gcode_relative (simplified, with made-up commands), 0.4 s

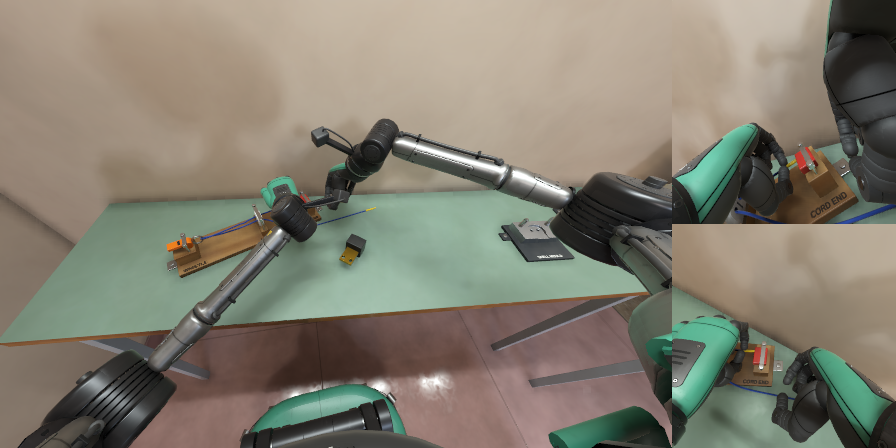R 551 -88 62, -24 34 -91, 97 0 -26, 5, tips 18 33 106, 18 61 108, 6 43 74, -10 40 66, -21 40 59. L 594 6 46, 44 0 -90, -87 -25 -43, 0, tips 16 -38 107, 19 -52 109, 6 -45 63, -10 -43 56, -22 -42 51. Base. Head -11 40. Camera 151 -15 460, 64 -15 -76, -19 -98 3

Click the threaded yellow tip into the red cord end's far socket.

T2 G91 G1 X-0.4 Y4.7 Z0.9 A0.0 B0.0 C0.0 S0.6
